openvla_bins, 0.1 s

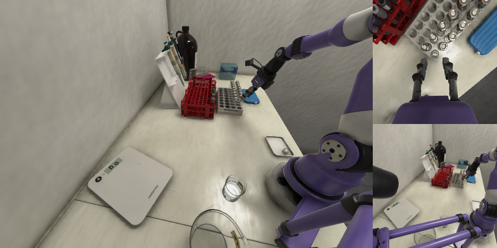R 289 -135 597, -21 49 85, 82 -38 42, 34. Camera 413, 0 -74 -67

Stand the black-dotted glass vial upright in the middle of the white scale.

127 130 132 128 128 128 104
